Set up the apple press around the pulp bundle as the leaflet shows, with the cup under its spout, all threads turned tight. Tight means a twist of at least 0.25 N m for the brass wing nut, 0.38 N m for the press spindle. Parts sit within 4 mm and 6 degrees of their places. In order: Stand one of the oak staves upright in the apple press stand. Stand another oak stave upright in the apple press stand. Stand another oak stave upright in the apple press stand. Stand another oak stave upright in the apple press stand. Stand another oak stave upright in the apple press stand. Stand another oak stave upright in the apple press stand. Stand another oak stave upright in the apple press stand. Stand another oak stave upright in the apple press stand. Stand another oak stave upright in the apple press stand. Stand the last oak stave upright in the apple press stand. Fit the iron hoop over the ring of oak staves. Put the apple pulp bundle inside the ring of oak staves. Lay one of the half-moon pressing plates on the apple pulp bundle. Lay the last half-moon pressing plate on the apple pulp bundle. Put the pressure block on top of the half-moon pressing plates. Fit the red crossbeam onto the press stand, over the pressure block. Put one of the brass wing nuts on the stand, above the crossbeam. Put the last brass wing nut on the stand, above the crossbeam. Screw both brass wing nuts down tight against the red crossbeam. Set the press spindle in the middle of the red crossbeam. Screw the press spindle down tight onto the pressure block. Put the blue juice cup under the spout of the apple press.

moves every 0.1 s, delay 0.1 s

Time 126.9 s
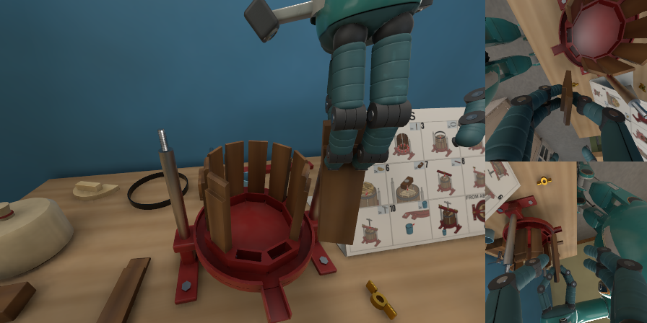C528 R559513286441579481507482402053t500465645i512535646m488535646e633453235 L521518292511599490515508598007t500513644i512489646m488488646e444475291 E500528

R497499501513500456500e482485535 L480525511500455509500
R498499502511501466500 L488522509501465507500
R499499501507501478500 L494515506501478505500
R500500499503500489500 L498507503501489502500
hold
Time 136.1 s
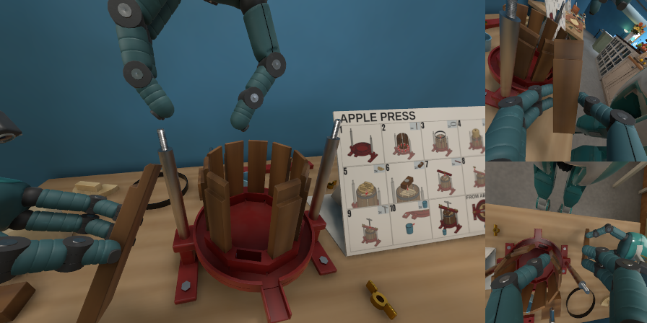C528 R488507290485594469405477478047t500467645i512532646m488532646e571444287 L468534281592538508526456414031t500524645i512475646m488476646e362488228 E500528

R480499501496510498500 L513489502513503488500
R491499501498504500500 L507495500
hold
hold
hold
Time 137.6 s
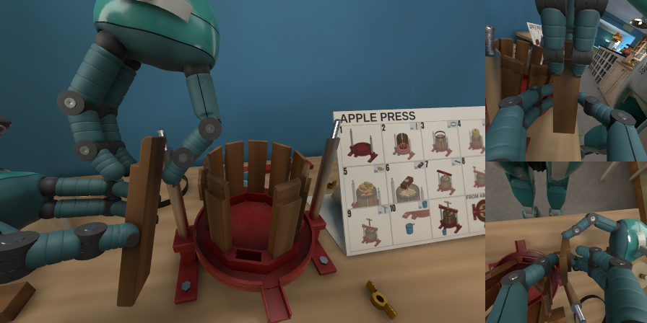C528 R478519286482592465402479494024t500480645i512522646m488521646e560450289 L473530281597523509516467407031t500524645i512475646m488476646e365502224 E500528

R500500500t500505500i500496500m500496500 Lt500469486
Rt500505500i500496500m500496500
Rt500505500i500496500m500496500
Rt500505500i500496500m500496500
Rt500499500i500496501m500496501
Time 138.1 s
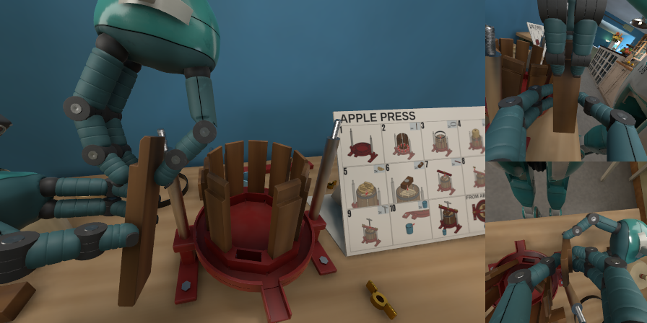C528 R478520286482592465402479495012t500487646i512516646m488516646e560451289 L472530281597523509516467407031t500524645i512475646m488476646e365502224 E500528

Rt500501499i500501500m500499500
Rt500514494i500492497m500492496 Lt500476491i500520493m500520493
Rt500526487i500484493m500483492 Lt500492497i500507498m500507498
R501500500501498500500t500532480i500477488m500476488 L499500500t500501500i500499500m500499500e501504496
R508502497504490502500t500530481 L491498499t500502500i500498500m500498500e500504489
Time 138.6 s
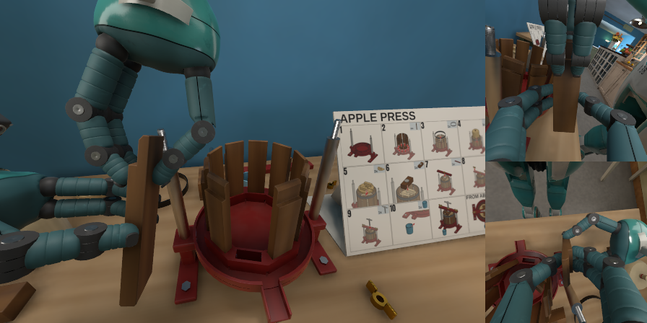C528 R478520286483592465402479494008t500490645i512515646m488515646e560451289 L472530282597523509516467407033t500525645i512475646m488475646e365502224 E500528

R516504494508479504500i500476489m500475488 L482497498500500501500t500502500i500497500m500497500e496499485
R525503497512469506500t500529482 L476498498499500507500t500505500i500494500m500494500e490481491
R531501503514462506500 L474501498498501515500t500509500i500492500m500492500
R532500507514461505500 L479506499498501526500
R530503508512464503500 L485513500497501535500
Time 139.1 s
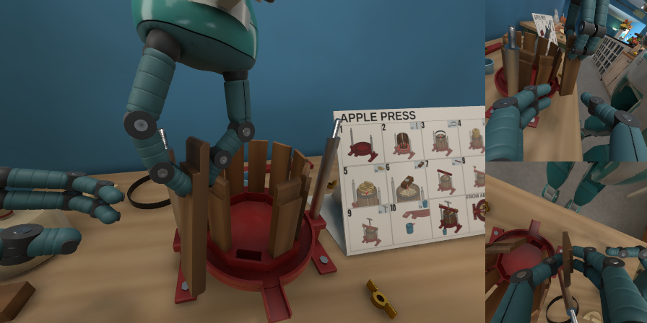C528 R490521286489597477422477442007t500490645i512515646m488515646e568449289 L461530281592539507521468407048t500532645i512468646m488468646e361494220 E500528

R526507510511465502500 L487514501496501538500
R520512512510464500500 L487514501496500539500
R513516512509466499500 L487516502496499541500
R506515510507473499500 L486518503496499544500
R501513507505482499500 L487517504497499543500
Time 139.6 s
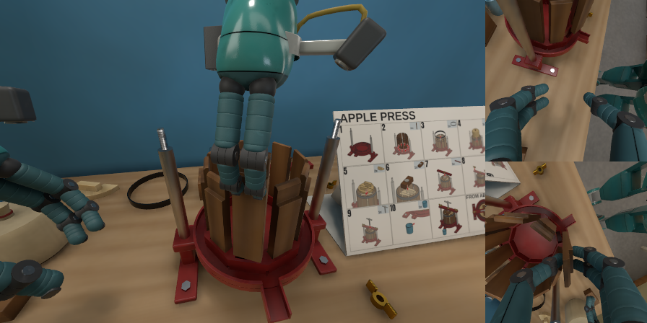C528 R502527292498600491475491404007t500490645i512515646m488515646e576451288 L453540281541591503539485409053t500535645i512466646m488466646e363475240 E500528

R499507504 L491512503498500533500
R499502501501498500500 L495508501498500521500
L498504500499500510500
hold
L500501499
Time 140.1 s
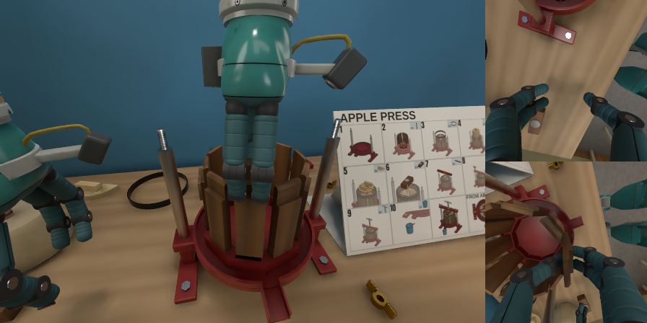C528 R501529293499600494486494401007t500490645i512515646m488515646e574453288 L448545282499600500543500410053t500535645i512466646m488466646e377482261 E500528

hold
R500500501
R500503503
R499505503
R499507502
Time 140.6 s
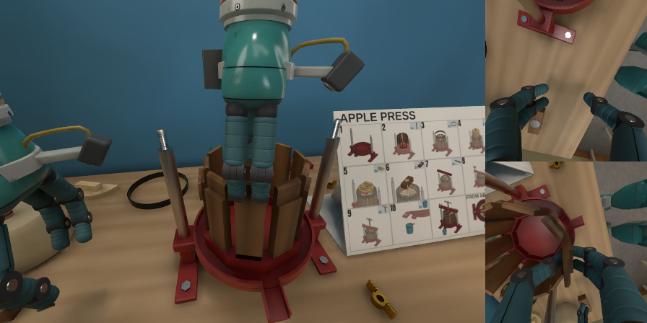C528 R501530294499600494486494401007t500490645i512515646m488515646e574453288 L448545282499600500543500410053t500535645i512466646m488466646e377482261 E500528

R500508501
R500508500
R500506500
R500503500
hold
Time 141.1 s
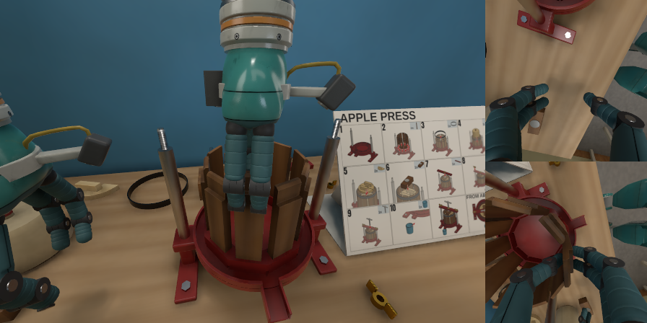C528 R501534294499600494486494401007t500490645i512515646m488515646e574456289 L448545282500600500543500410053t500535645i512466646m488466646e377482261 E500528

hold
R500503500t500528483m500474487
R500506500
R500509500
R500510500
R501508500501499500500
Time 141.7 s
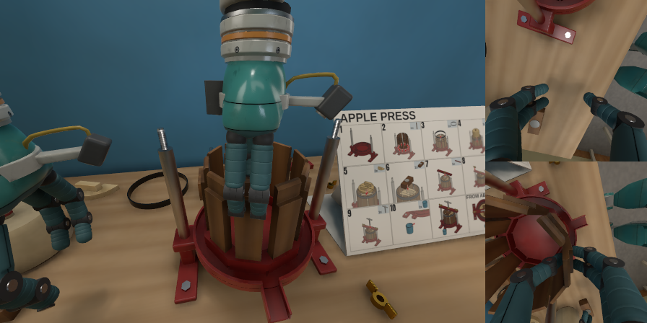C528 R501536294499600494486494401007t500490645i512515646m488515646e573457289 L448545282500600500543500410053t500535645i512466646m488466646e377482261 E500528

R500505500
R500502500
R500502500
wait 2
Rt500515493i500487495m500486495
R500501500t500499500i500499500m500499500
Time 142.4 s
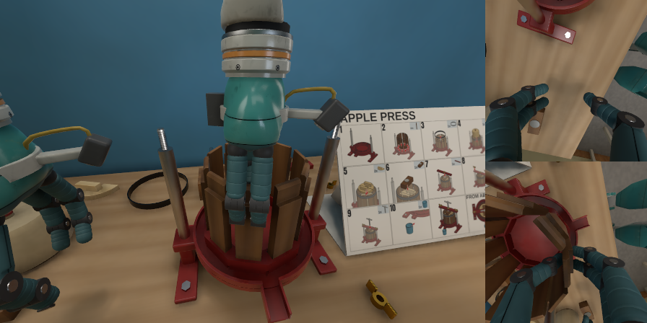C528 R501538294499600495487495401007t500490645i512515646m488515646e573459289 L448545282500600500543500410053t500535645i512466646m488466646e377482261 E500528

R500493500t500499500i500501500m500501500
R500483501t500498500i500503500m500503500
R500472502500497501500t500498500i500504500m500504500
R499466504500492501500t500490500i500508500m500508500
R494467514501477500500t500484500i500512500m500512500
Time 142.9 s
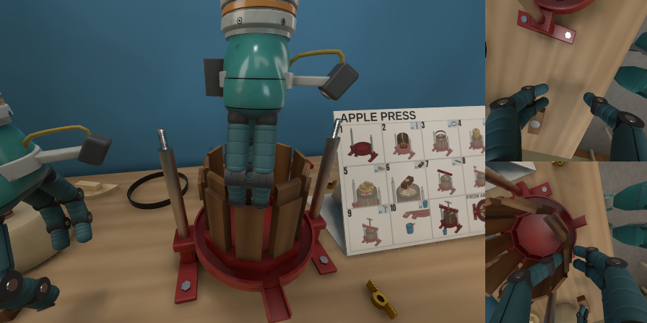C528 R501529295498600495490495401015t500486645i512519646m488518647e574455288 L448545282500600500543500410053t500535645i512466646m488466646e377482261 E500528

R488472524502462500500t500487500i500508500m500508500e485489500
R484483529501456501500e481497502
R484492531501455501500
R483499534501455500500
R481499537502455501500
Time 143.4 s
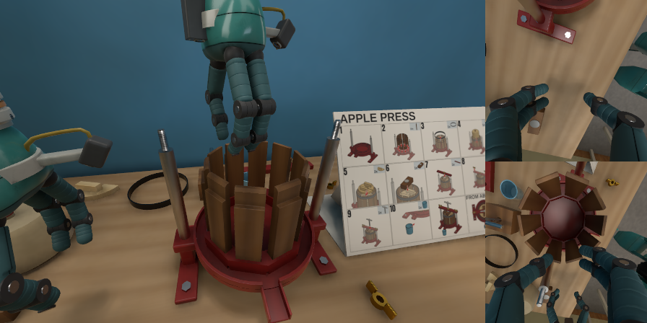C528 R494520309500600496559497419039t500471645i512528646m488528647e567452289 L448546282500600500543500410053t500535645i512466646m488466646e377482261 E500528

R482500535502455501500
R484501533503456500500
R485501530502466500500
R487500527501478500500
R492500517501489500500
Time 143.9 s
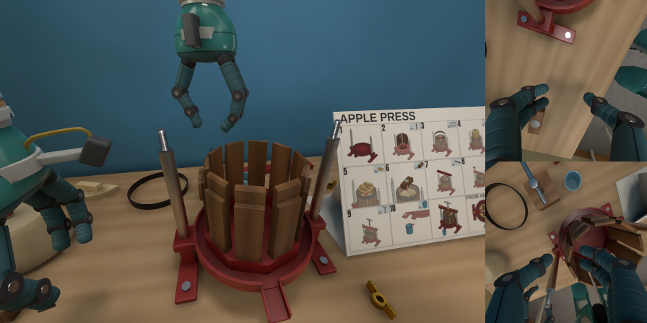C528 R485520327501600498598499479039t500471645i512528646m488528647e551457290 L448545282499600500543500410053t500535645i512466646m488466646e377482261 E500528

hold
hold
hold
B500501500
B502505500
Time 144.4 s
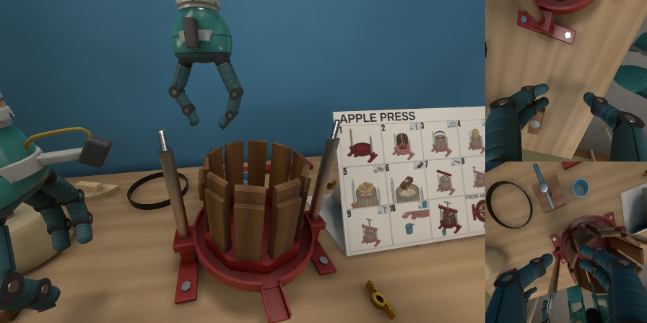C528 R484520330501600499599499485039t500471645i512528646m488528647e546458290 L448545282500600500543500410053t500535645i512466646m488466646e377482261 E500528

B504510500
B506515500
B508520500
B509524500
B510528500
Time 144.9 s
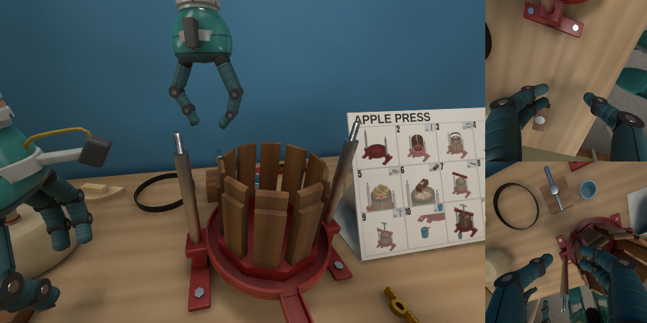C528 R484520330501600499599499485039t500471645i512528646m488528647e547458289 L448545282499600500543500410053t500535645i512466646m488466646e378482260 E500528

B512531499
B513533499
B514535500
B514536500
B514536500
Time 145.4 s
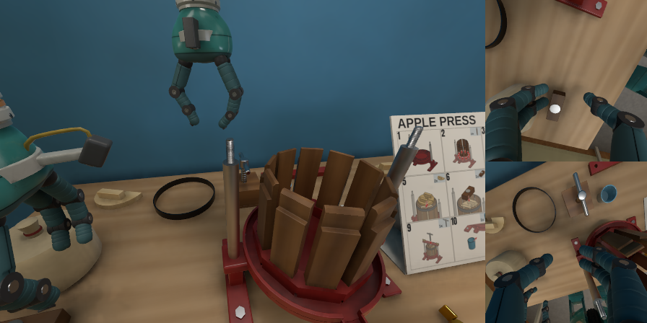C528 R484520330501600499599499485039t500471645i512528646m488528647e548458289 L448545282500600500543500410053t500535645i512466646m488466646e379482260 E500528

B514535500
B513534500
B512533499
B511530499
B510526500
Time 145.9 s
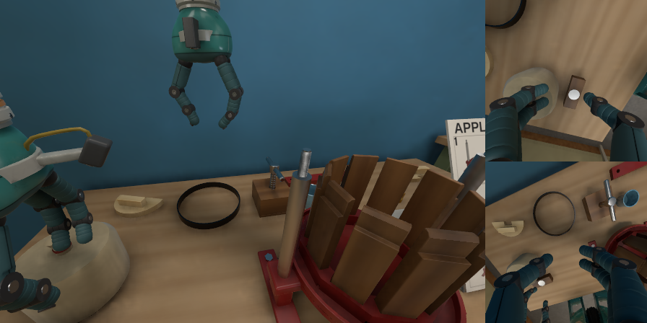C528 R484520330501600499599499485039t500471645i512528646m488528647e548458289 L448545282500600500543500410053t500535645i512466646m488466646e379482260 E500528

B509522500
B507518500
B505513500
B503508500
hold
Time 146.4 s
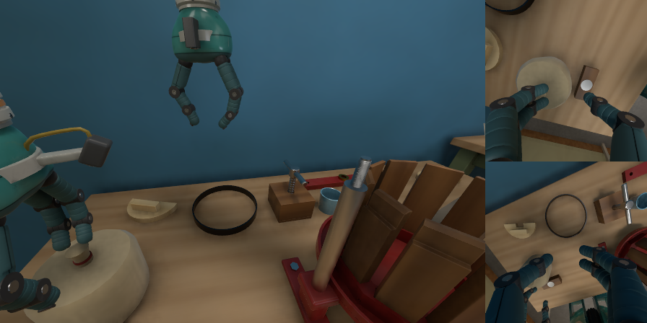C528 R484520330501600499599499485039t500471645i512528646m488528647e547458289 L448545282500600500543500410053t500535645i512466646m488466646e378482261 E500528

hold
hold
hold
hold
R500518500
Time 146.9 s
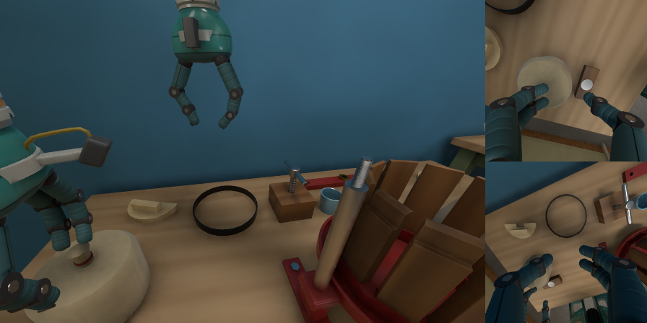C528 R484520330501600499599499485039t500471645i512528646m488528647e546458290 L448545282500600500543500410053t500535645i512466646m488466646e377482261 E500528

R500537500
R500554499
R500562500
R500568500
R500565500
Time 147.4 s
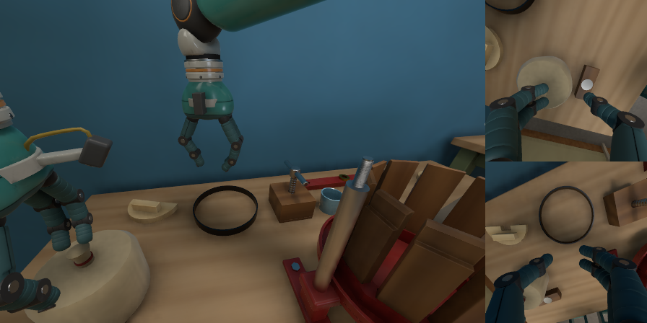C528 R484545330501600499599499485039t500471645i512528646m488528647e545470290 L448545282500600500543500410053t500535645i512466646m488466646e377482261 E500528

R500550499
R500531499
R500516500
hold
hold
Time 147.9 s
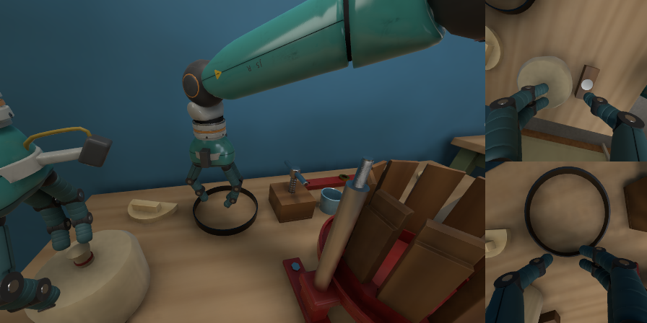C528 R484565330501600499599499485039t500471645i512528646m488528647e541483287 L448545282500600500543500410053t500535645i512466646m488466646e377482261 E500528

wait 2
R499509500
R497519501500499500500
R496527501
R497529502501499501500
R498528500
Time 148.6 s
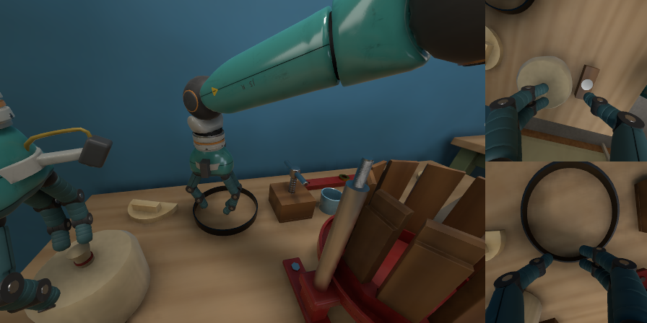C528 R483572330500600499599499486039t500471645i512528646m488528647e537488285 L448545282500600500543500410053t500535645i512466646m488466646e377482261 E500528

R499524499
R497514494
R496506489
R494501484
R492500479
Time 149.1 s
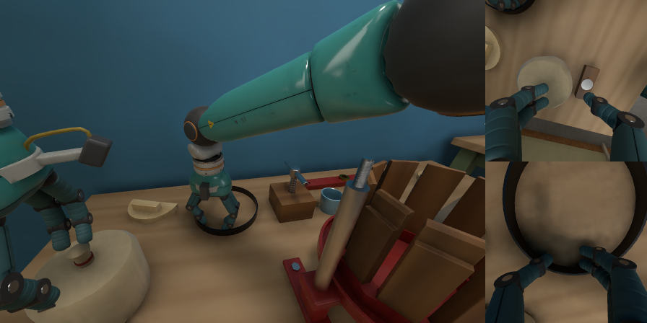C528 R482582328500600500599500487039t500471645i512528646m488528647e534494282 L448545282500600500543500410053t500535645i512466646m488466646e377482261 E500528

R492500477
R492500477t500499500
R494500482
R496500489m500501500
R498500495
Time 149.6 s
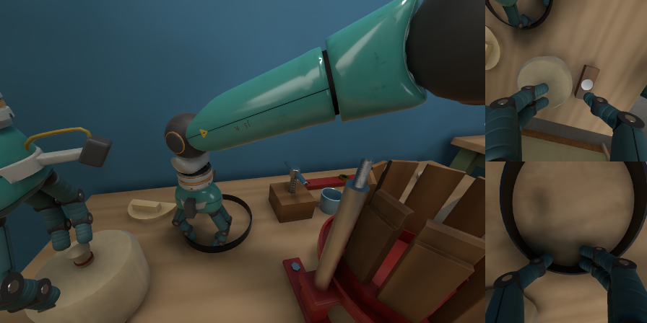C528 R477582317500600500599500487039t500471645i512528646m488528647e538493284 L448545282500600500543500410053t500535645i512466646m488466646e377482261 E500528

hold
hold
R501499502 L492494507500489500500t500497500i500504500m500504500
R501495504t500499501 L484489514500477500500t500496500i500505500m500505500
R501484504 L479486517500467500500m500505500
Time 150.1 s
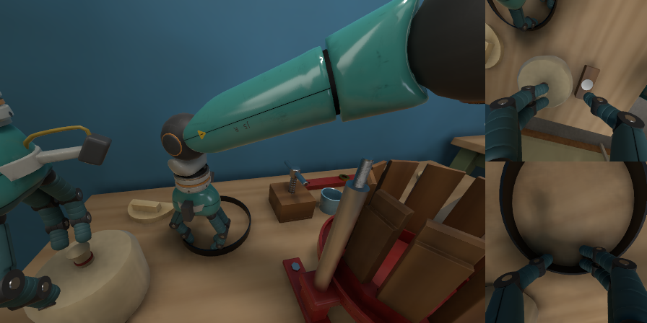C528 R477582315500600500599500487040t500471645i512528646m488528647e538493284 L447544283500600500549500413052t500535645i512466646m488466646e376482260 E500528

R503476502500502500500 L480487522500460500500t500496500i500504500m500504500
R510476504500513500500t500501499 L494500542500457500500t500493499i500505499m500505499
R519481506499525500500t500501499 L509515559500456500500t500498500i500502500m500501500
R528487509499535500500 L514519551500456501500t500494499i500505499m500505499
R533490511500542500500 L513518534500457501500t500501501i500499501m500499501
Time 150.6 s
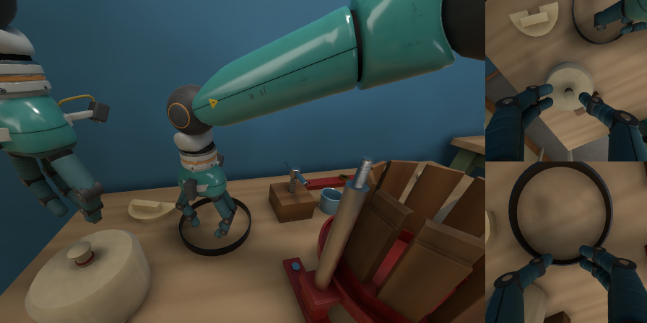C528 R482572318500600500595500468040t500471645i512528646m488528647e545486288 L441543302500600500595500469038t500528644i512473646m488473646e379482263 E500528

R534492510500545500500 L512518527501457500500t500502501
R533492509499546500500 L512519528501457500500
R534492510499546500500 L513520531501456501500m500499500
R533493511499543500500 L514522533501456501500
R526494508500534500500 L514523534501456500500
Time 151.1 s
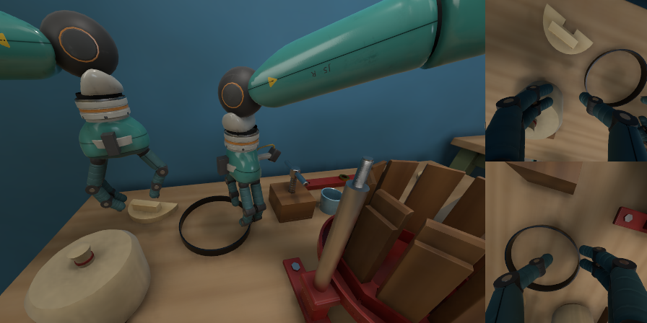C528 R500567323499600500539500408040t500471645i512528646m488528647e562482289 L448553320499600499587501549040t500529645i512472647m488472647e392492272 E500528

R516496505500522500500 L514523534501459500500
R508498502500511500500 L511519528501468500500
L507513518501479500500
R500500500 L504505509501489500500
hold
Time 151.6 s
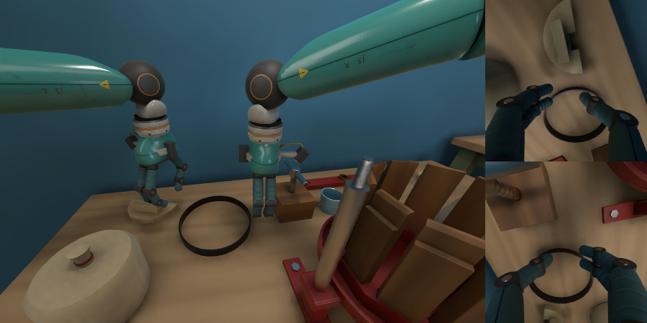C528 R508565326499600500503500400040t500471645i512528646m488528647e569480289 L454564335499600499538501592040t500529645i512472647m488472647e408498279 E500528

L500500500
hold
hold
hold
R500509500 L499508500
R500518500 L500517500500501500500
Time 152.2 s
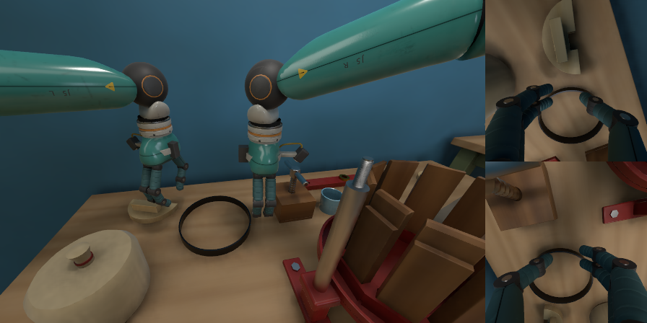C528 R508565326499600500503500400040t500471645i512528646m488528647e569480289 L455565336499600500536500593040t500529645i512472647m488472647e408499279 E500528

R500526499499500499500 L500525499
R499527500 L500526499
R499526499 L500526499
R500522499 L501521500
R500515500 L501514500
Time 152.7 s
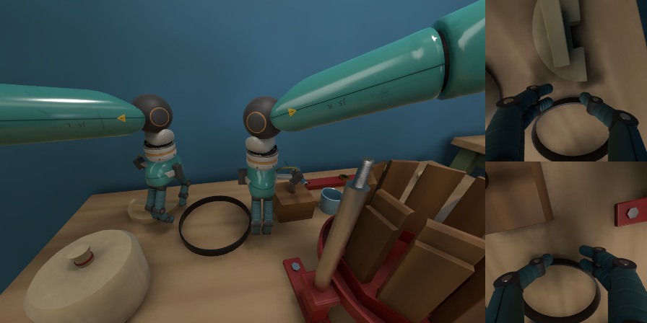C528 R508579325500600499503499400040t500471645i512528646m488528647e565488288 L455578335499600500536501593040t500529645i512472647m488472647e411504278 E500528

R500510500 L500510500
L500505500
R500502500
hold
hold
R493500501 L506500499
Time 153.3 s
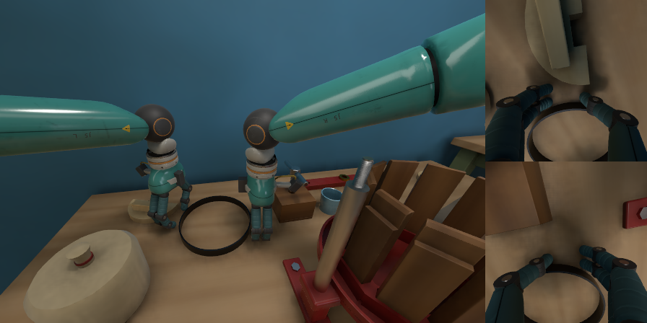C528 R508582325500600499503499400040t500471645i512528646m488528647e563491287 L455581336499600500536500593040t500529645i512472647m488472647e413506277 E500528

R486500503501499500500 L512500499
R487500503 L512500499
R491499502m500499500 L509500499
hold
R492499500t500498501 Lm500501500
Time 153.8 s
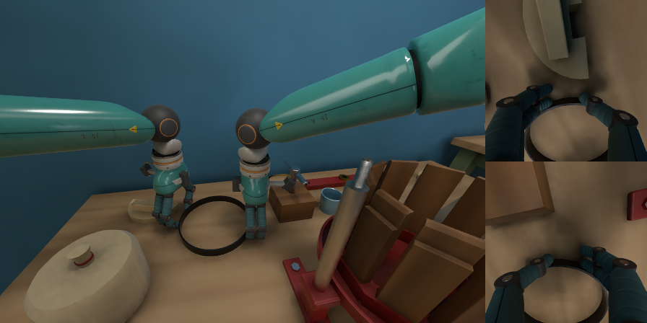C528 R505582327501600499503499400039t500472645i512528646m488529646e559492287 L457581335498600500535501594039t500528645i512472647m488471647e415506278 E500528

R492494500 L509495499
R492487500t500497501m500497500 L509488499t500502501
R495478501501498502500 L511479499500501499500
R498471502500496502500 L514472497500500499500m500502500
R504465504500494502500t500497500 L520466496500497498500t500503500m500503499
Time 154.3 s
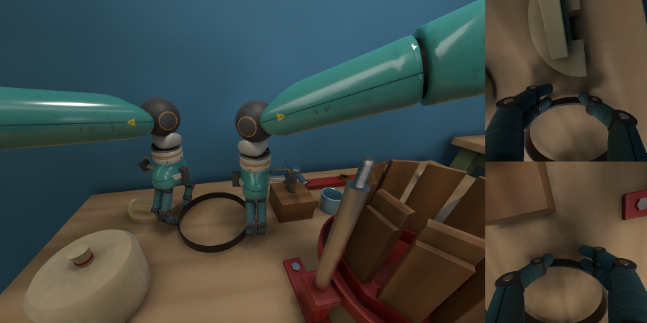C528 R506578327501600500503500400039t500472646i512528646m488529647e561489288 L457577335497600500535501594039t500528646i512472647m488471647e414504278 E500528

R509461505500492501500m500497500 L524462495500495498500
R511459506500491501500t500496500 L526459494500495498500
R511459506500491502500 L527459494499495498500t500503500m500503499
R510459505500491502500 L527459495500494498500
R510458506500491501500 L527459495500494499500
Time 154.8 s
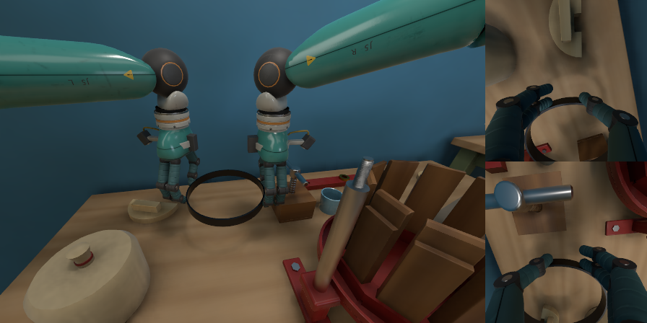C528 R514559330501600500514500401040t500471645i512528646m488528647e572477289 L465558333498600500524501597040t500529645i512472647m488472647e414497282 E500528

R510459505500491501500m500498499 L527459494500495498500t500503501
R510460505500491502500 L528460494500495498500
R510461504500490502500t500498501 L528462494500494498500
R511463504500490501500 L529463494500494498500t500503500
R511466503500491501500 L529466493500495498500e517476509
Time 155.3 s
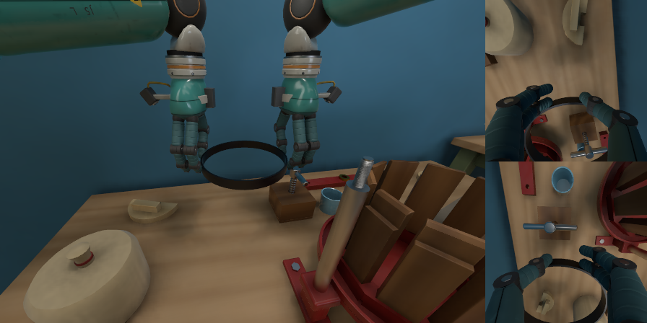C528 R524538333501600500527500404040t500470645i512528646m488528647e581465287 L476537331498600500510500600040t500529646i512472647m488472646e419488286 E500528

R511469502500491501500 L530469493500495498500m500503500e516471509
R512472501499490502500t500498500 L530471492500494498500e517472508
R513475500499490502500 L532474491500494498500e520478507
R516476499500490501500 L535475490501494499500e523477506
R519477497500490501500 L538477489501494499500e526477505
